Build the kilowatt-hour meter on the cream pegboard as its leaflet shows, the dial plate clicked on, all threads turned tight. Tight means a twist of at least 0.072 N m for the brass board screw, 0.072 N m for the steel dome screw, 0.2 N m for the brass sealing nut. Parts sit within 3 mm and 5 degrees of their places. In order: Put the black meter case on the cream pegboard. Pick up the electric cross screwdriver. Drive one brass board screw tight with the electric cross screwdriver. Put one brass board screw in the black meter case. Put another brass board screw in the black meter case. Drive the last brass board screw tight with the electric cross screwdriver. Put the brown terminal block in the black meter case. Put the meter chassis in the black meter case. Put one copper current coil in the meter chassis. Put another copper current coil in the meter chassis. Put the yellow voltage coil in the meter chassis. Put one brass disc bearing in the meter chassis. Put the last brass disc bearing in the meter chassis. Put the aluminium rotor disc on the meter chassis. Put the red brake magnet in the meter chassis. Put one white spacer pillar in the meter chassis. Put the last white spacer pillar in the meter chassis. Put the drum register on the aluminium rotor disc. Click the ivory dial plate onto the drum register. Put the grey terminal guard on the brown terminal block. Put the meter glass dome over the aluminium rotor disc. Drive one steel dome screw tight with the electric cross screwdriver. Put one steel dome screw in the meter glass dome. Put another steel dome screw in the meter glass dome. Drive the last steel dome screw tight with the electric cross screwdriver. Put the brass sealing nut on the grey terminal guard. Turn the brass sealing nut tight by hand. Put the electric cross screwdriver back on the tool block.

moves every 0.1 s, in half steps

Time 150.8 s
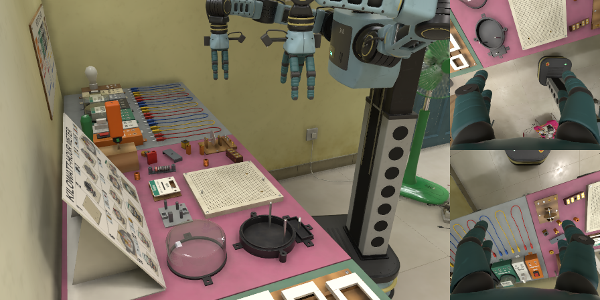C527 R495591591500600500507500400112t519434631i519566631m481566631r481434631e541547652 L544571479500600500494500600112t519566631i519434631m481434631r481566631e619530471

R503498502 L503498502
R503500502
R508502498503494502500
R517506493507486505500
R527512485512476508500e498510489
R536516476516466516500e496516485
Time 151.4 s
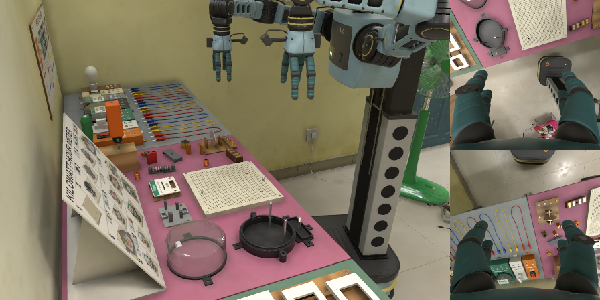C527 R498593589497600504514504401112t519434631i519566631m481566631r481434631e541547651 L544571479500600500494500600112t519566631i519434631m481434631r481566631e619530471

R537518467517456524500e496520485
R522514457513446541500e496522492
R492502445502442557500e496522502
R456484433488438574500e497522518
R427456420473434591500e499520533
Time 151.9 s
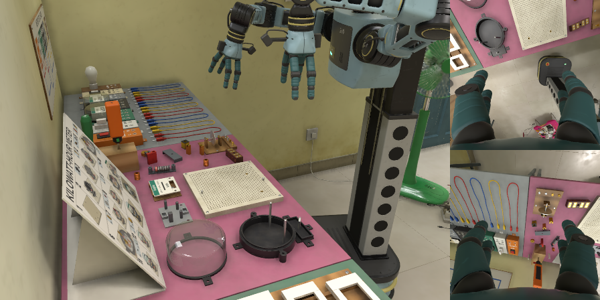C527 R496594579464593501544518412112t519434631i519566631m481566631r481434631e540551651 L544571479500600500494500600112t519566631i519434631m481434631r481566631e619529471

R416422410464426604500e500524546
R427386398461416616500e502526557
R457362397460406621500e505526567
R496366404462402615500e509522575
R532394422467400601500e514514578
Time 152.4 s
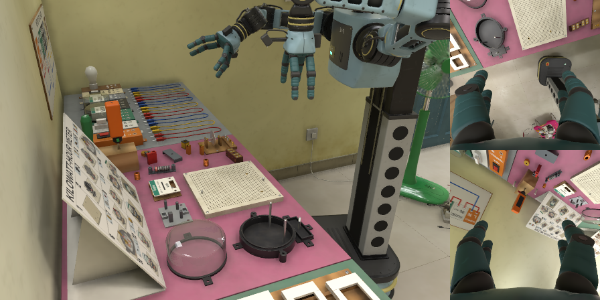C527 R484571558426542448567542438112t519434631i519566631m481566631r481434631e541555661 L544571479500600500494500600112t519566631i519434631m481434631r481566631e619529471

R565434445473398584500e519512581
R592472466483396571500e521514578
R620504488491392559500e526514581
R647524512496388551500
R667532540501386544500e532508573
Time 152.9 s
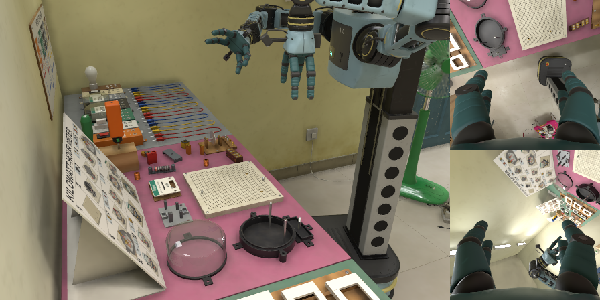C527 R505567552468509406570569483112t519434631i519566631m481566631r481434631e544557676 L544571479500600500494500600112t519566631i519434631m481434631r481566631e619530471

R675522568506386543500e536500574
R670514596518388541500e538494568
R650520624538396541500e540490565
R616542651563412539500e543488561
R573568675585432539500e545484558
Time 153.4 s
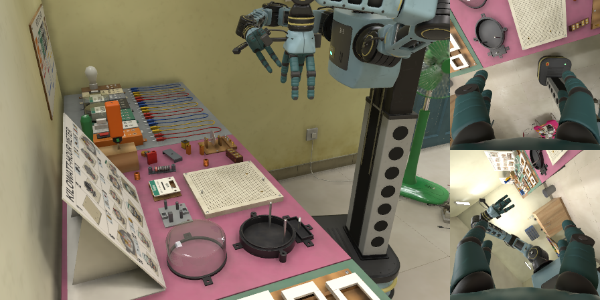C527 R536571572530527408542582538112t519434631i519566631m481566631r481434631e552556690 L544571479500600500494500600112t519566631i519434631m481434631r481566631e619530471

R528586695603456537500e544486552
R489586709611480536500e541486543
R460574716615500534500e539488539
R446554715611518533500e536488532
R441532708603530530500e532488527
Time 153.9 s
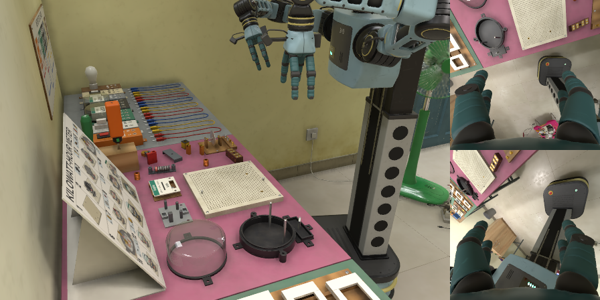C527 R534587608526581447521549585112t519434631i519566631m481566631r481434631e561554700 L544571479500600500494500600112t519566631i519434631m481434631r481566631e619530471

R443512694593538528500e532492527
R452496674579540523500e527492521
R463486647566540521500e520494514
R475482617552534516500e515496510
R483482583538526512500
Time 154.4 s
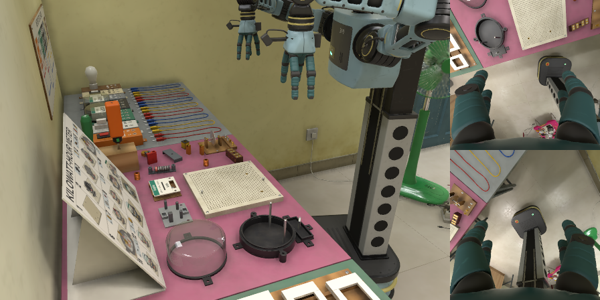C527 R524588643503600492541506591112t519434631i519566631m481566631r481434631e567553705 L544571479500600500494500600112t519566631i519434631m481434631r481566631e619530471

R491486552524518507500
hold
R501496513506504502500
hold
hold
hold
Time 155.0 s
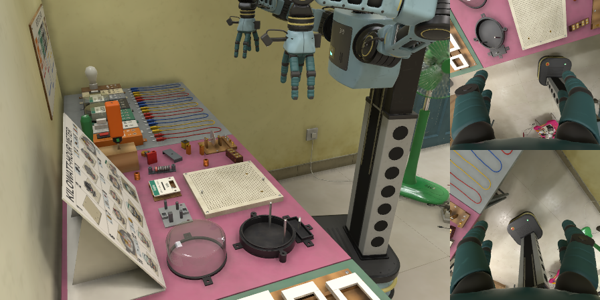C527 R523586648500600500546500589112t519434631i519566631m481566631r481434631e568553705 L544571479500600500494500600112t519566631i519434631m481434631r481566631e619530471

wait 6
L504502498502496501500
L509508494504490501500
L514518487509480501500
R504498501 L517528485515472503500e518544481
L516540487519464504500e517562475
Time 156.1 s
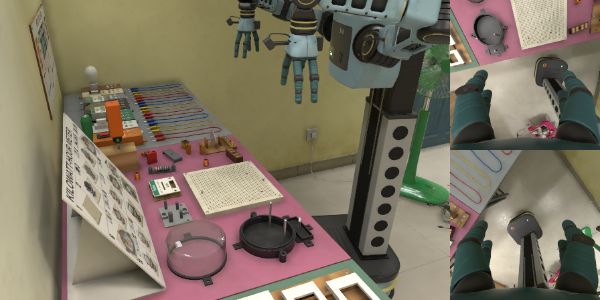C527 R523586648500600500546500589112t519434631i519566631m481566631r481434631e568553705 L545573478500600503488497599112t519566631i519434631m481434631r481566631e621533470

L512552496523460502500e509578472
L502562511527460497500e499590473
L489568534528462495500e481598475
L475566558526466491500e457602478
L460560582522472489500e437598486
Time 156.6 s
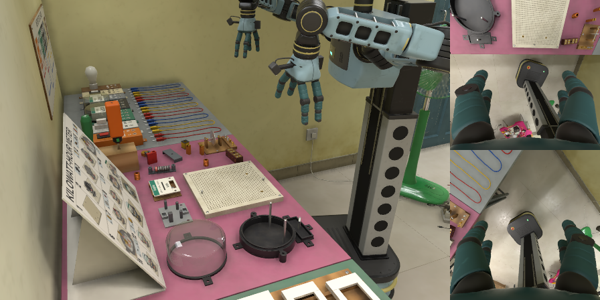C527 R523586647500600500546500589112t519434631i519566631m481566631r481434631e568552706 L545585480497598521460479589112t519566631i519434631m481434631r481566631e621550465

Re499502497 L449548601516478487500e417584493
Re499502497 L443534617508484488500e401566502
L443516624498490489500e391542510
Re501498498 L445502625488494492500e386514521
L452488618480494494500e388492525
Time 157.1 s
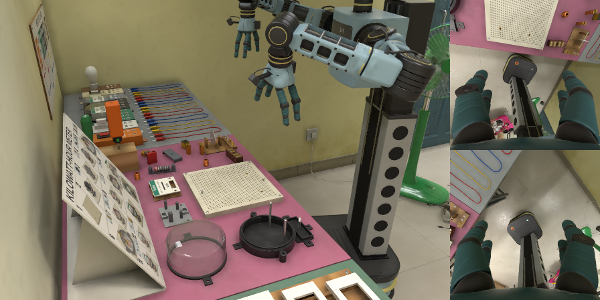C527 R523586647500600500546500589112t519434631i519566631m481566631r481434631e568552706 L534592501502596526448479583112t519566631i519434631m481434631r481566631e603562465

Re498504499 L460480604472494498500e402470529
L468474588470494501500e414458533
L477474569468494504500e430454531
L484476552472494505500e446454528
L489480534477494506500e462460523
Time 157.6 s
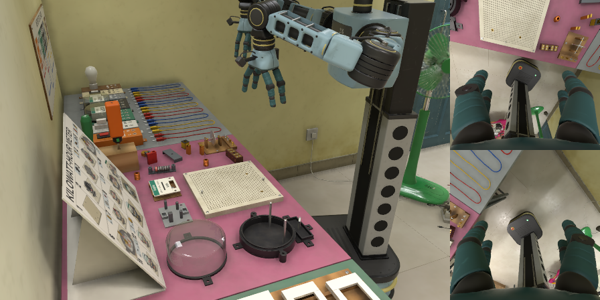C527 R523586648500600500546500589112t519434631i519566631m481566631r481434631e568553706 L527588518502600507445495583112t519566631i519434631m481434631r481566631e586556471

L494486523484494506500e477470516
hold
hold
hold
hold
hold
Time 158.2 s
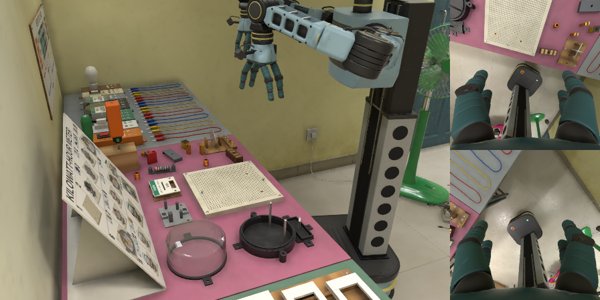C527 R523586648500600500546500589112t519434631i519566631m481566631r481434631e568553706 L526587520500600500443500582112t519566631i519434631m481434631r481566631e583552473

hold
L503498499
hold
L504498501
L504498501
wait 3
Lt500503499i500497499m500497499r500503499
Lt500512494i500488494m500488494r500512494
Lt500522487i500478487m500478487r500522487
